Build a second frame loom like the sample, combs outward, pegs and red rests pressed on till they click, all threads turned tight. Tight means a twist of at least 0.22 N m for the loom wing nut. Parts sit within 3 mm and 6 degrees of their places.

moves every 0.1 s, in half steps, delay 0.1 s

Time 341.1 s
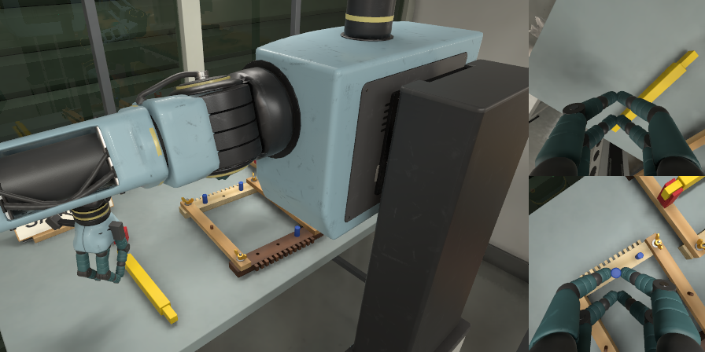C530 R473632483497591541600500507009t518486630i519512631m481507630r481494630e547570483 L427633388500600501518499598000t519506631i519493631m481493630r481506630e428548317

R504574498
R504554498
R504528498
hold
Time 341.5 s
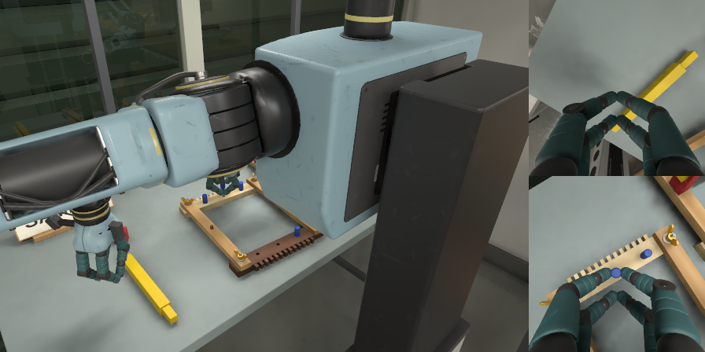C530 R473644484497590543600499508009t518486630i519512631m481507630r481494630e546574480 L427633388500600501518499598000t519506631i519493631m481493630r481506630e428548317

hold
hold
R503506503494502503500
R503510506492502503500
R503512506
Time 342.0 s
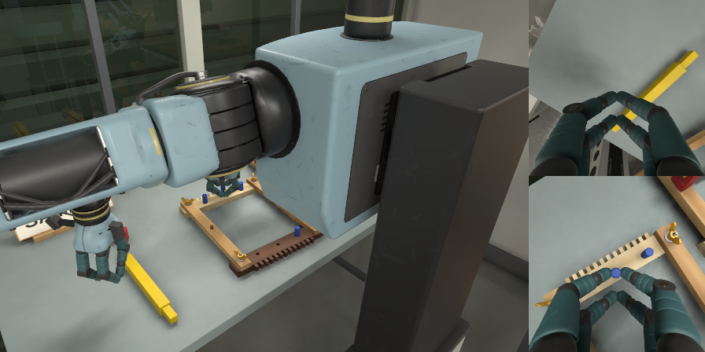C530 R473645484497591542600500508009t518486630i519512631m481507630r481494630e546575480 L427633388500600501518499598000t519506631i519493631m481493630r481506630e428548317

R503508503496500502500
R503508500
R503508500
R503510500
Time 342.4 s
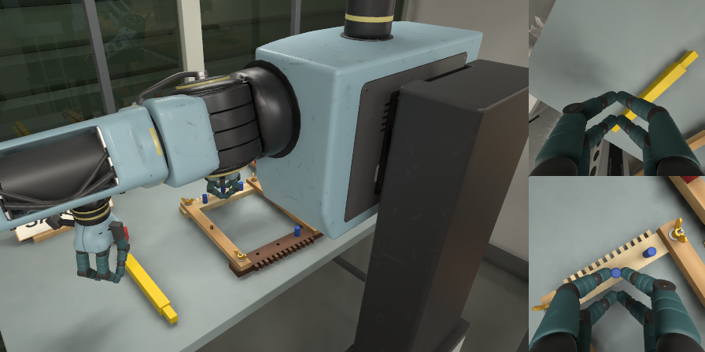C530 R473647484496592539600501508009t518486630i519512631m481507630r481494630e547575480 L427633388500600501518499598000t519506631i519493631m481493630r481506630e428548317

R503510500
hold
hold
hold
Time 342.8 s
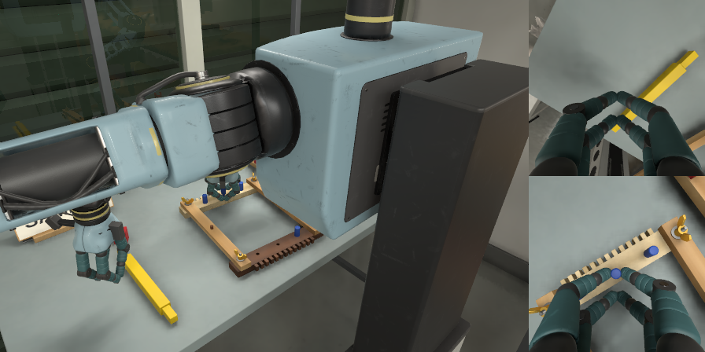C530 R473648484496592539600501508009t518486630i519512631m481507630r481494630e547576480 L427633388500600501518499598000t519506631i519493631m481493630r481506630e428548317

R503504500
R501506501499498499500
R503510500
R503510500
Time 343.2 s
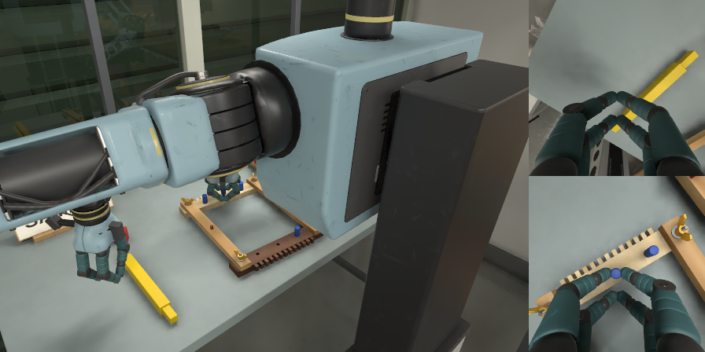C530 R473649484496592539600501508009t518486630i519512631m481507630r481494630e547576480 L427633388500600501518499598000t519506631i519493631m481493630r481506630e428548317

hold
hold
R503500500
R503496500t500504499i500495498m500495498r500505498
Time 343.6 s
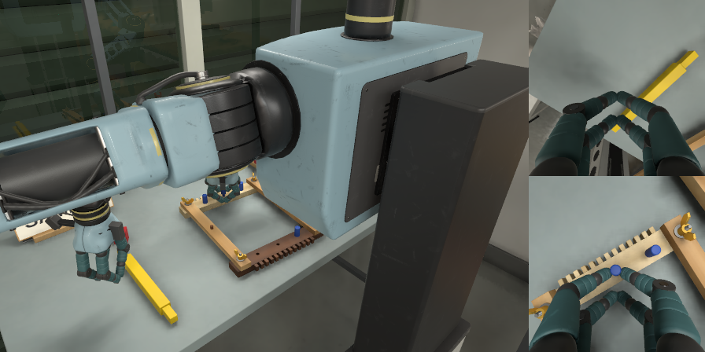C530 R473650484496592538600500509009t518486630i519511631m481507630r481494630e547576479 L427633388500600501518499598000t519506631i519493631m481493630r481506630e428548317

Rt500501499i500498499m500498499r500502499
Rt500499500i500501500m500501500r500499500
Rt500497500i500503500m500503500r500497500
Rt500495500i500505500m500505500r500495500
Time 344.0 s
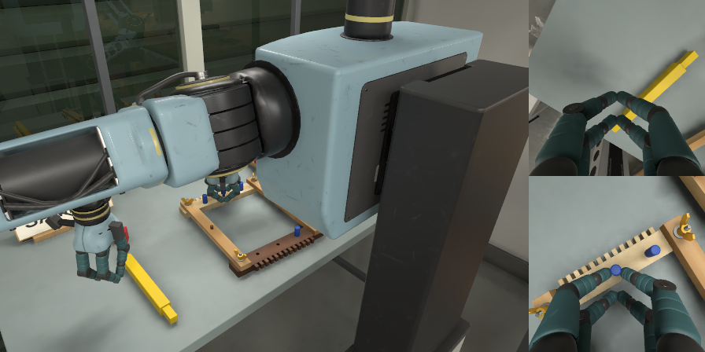C530 R473650484496592538600500509010t518486630i519512631m481507630r481494631e547576479 L427633388500600501518499598000t519506631i519493631m481493630r481506630e428548317

Rt500493500i500507500m500510500r500488500
Rt500497500i500505500m500510500
hold
R503498500
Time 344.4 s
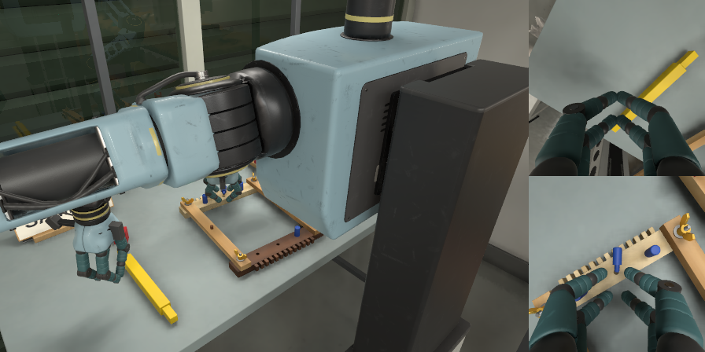C530 R473649484496592538600500509022t518480630i519518631m481516630r481484631e547576479 L427633388500600501518499598000t519506631i519493631m481493630r481506630e428548317

R503492500m500502500
R503480500t500500501m500501501
R503462500
R503448500497500500500
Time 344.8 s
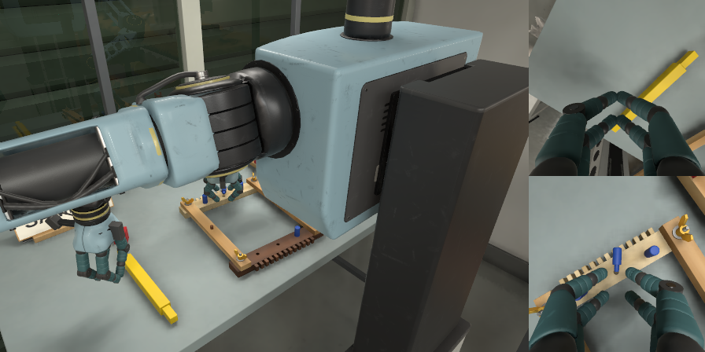C530 R473648484496592538600500509023t518480631i519519631m481519631r481481631e547576480 L427633388500600501518499598000t519506631i519493631m481493630r481506630e428548317

R503454503483500498500
R500470503464500497500
R502486504450500495500
R502492504445500495500
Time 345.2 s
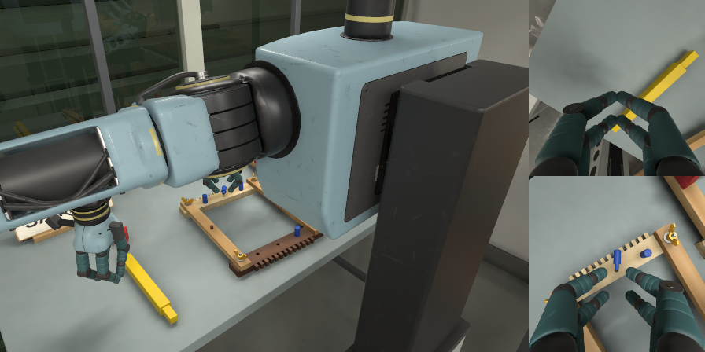C530 R473641484497595531600500509023t518480631i519519631m481520631r481481631e548573482 L427633388500600501518499598000t519506631i519493631m481493630r481506630e428548317

R502494504455500496500
R501496501466500499500
hold
hold
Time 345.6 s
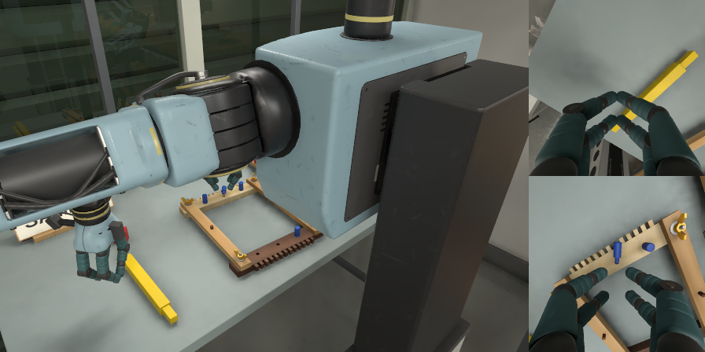C530 R473640484500600503600500508023t518480631i519519631m481520631r481481631e549573483 L427633388500600501518499598000t519506631i519493631m481493630r481506630e428548317

R503498500
hold
R503498500500500500500
hold
R503502500
R504508501
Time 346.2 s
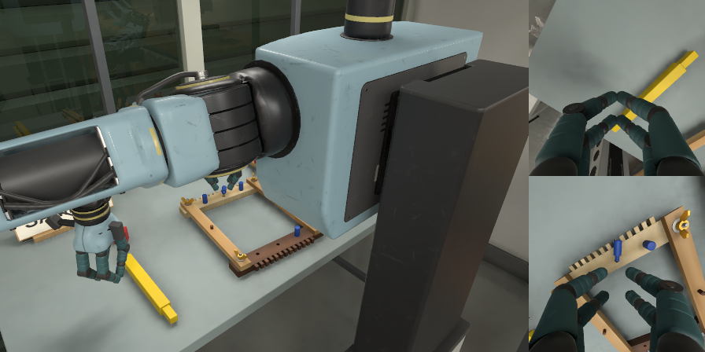C530 R473640484500600500600500508023t518480631i519519631m481520631r481481631e549573483 L427633388500600501518499598000t519506631i519493631m481493630r481506630e428548317

R504510501t500506500i500496500m500494500r500504500
R504508501
Rt500506500i500496501m500494500r500504501
Rt500506500i500496501m500494500r500504501 Lr500498498
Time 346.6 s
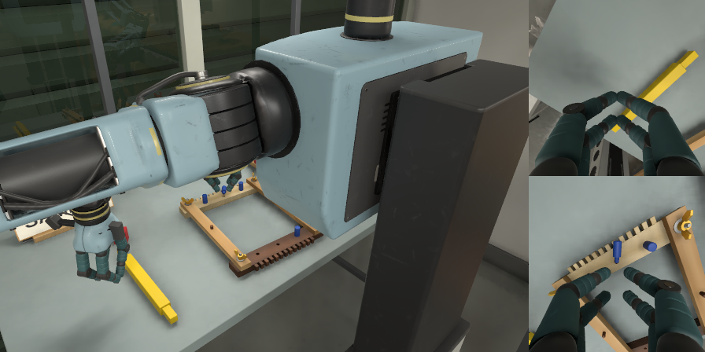C530 R473642484500600500600500509015t518485631i519516631m481515631r481484631e549573482 L427633388500600501518499598000t519506631i519493631m481493630r481506630e428548317

Rt500506500i500495500m500494500r500505500
Rt500506500i500494500m500494500r500506500 Lr500497499
Rt500506500i500494500m500494500r500506500 Lm500502499r500497499
Ri500494500m500494500r500506500
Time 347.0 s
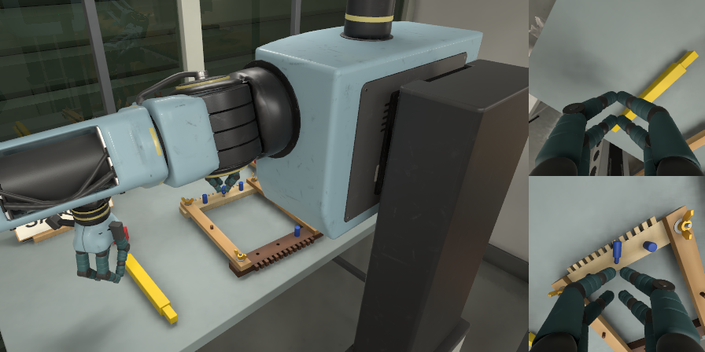C530 R473642484500600500600500509002t518492631i519511631m481509631r481489631e549573482 L427633388500600501518499598000t519506631i519493631m481494630r481507630e428548317

Ri500494500r500506500
Rt500504498i500494498m500495498r500505498 Lm500503499
Rm500494497r500506497
Rr500505497
Rt500504498i500494497m500494497r500506497
hold
R503496500r500506498
R502490504501502499500t500499500i500498499m500499499r500501499 Lr500496499
R502478510t500490500i500507500m500509500r500492500
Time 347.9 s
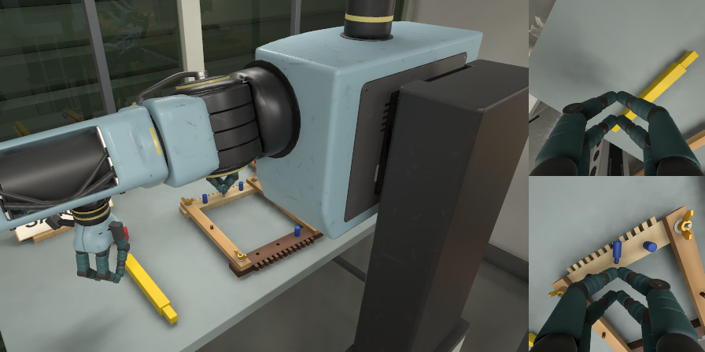C530 R473642484500600500600500509000t518495631i519507631m481505631r481493631e549573482 L427633388500600501518499598000t519506631i519493631m481493630r481507630e428548317

R501458520500506500500t500485500i500513500m500515500r500487500
R501446528500508500500
R501478525
R502524515
